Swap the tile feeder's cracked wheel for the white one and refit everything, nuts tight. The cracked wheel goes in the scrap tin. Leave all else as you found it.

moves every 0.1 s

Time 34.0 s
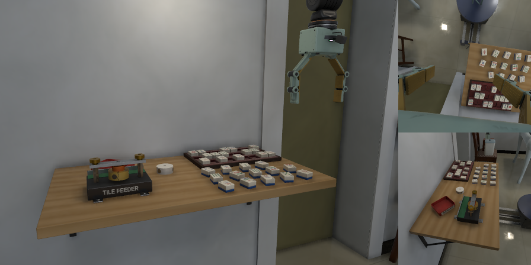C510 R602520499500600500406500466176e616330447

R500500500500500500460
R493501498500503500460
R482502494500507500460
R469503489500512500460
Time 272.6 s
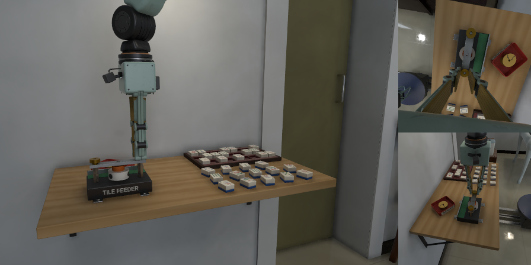C510 R457549453500600500467500594026e521373415

R500500500500510500500
hold
R500500500500502500500
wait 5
R500500500500501500512
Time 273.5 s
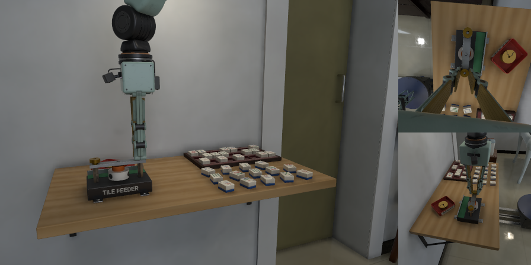C510 R457549453500600500472500596026e521373415

hold
hold
hold
hold
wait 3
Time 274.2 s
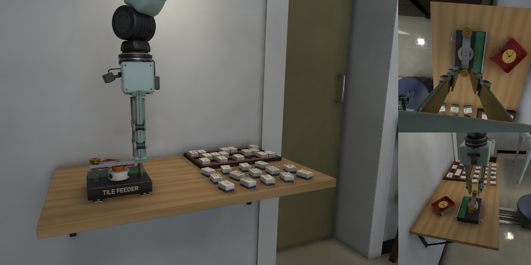C510 R457549453500600500473500596038e521373415

R500498500
R500495500
R500492500
R500488500
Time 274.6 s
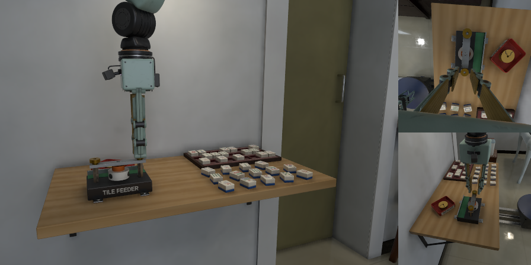C510 R457547453500600500473500596038e522372414

R501478499
R504467497500500500540
R513460492500500500540
R522460487500500499540
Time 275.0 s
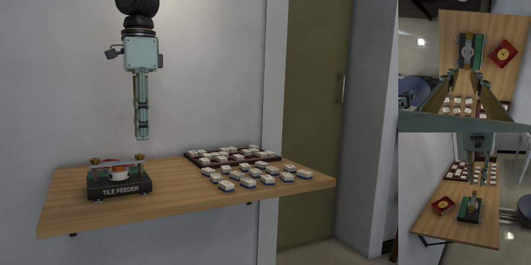C510 R461532450499600500473499596042e527361411

R529467483500500499540
R531474482499500499540
R527481484499500499540
R519487489499500498540
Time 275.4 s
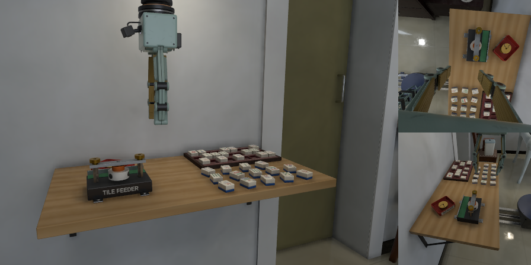C510 R473521443498600501473498596099e537346405

R509494494499500498540
R503499498499500498540
R500500500499500498540
R499501501499500499540
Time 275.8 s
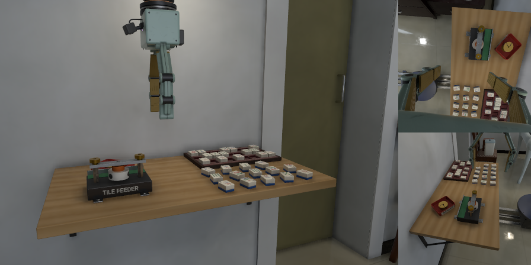C510 R474520442500600500473500596156e538344404

R500501501499500500527
hold
hold
hold
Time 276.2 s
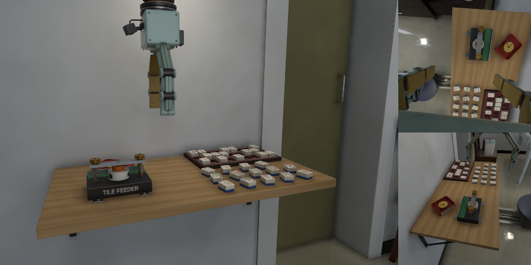C510 R474521442500600499473500596176e538344404

R500500500
hold
hold
hold
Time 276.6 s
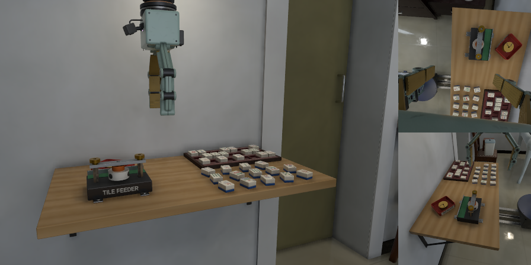C510 R474521442500600499473500596176e538344404

hold
hold
hold
hold
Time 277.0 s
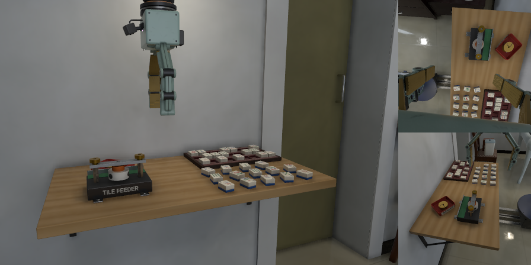C510 R474521442500600499473500596176e538344404

done
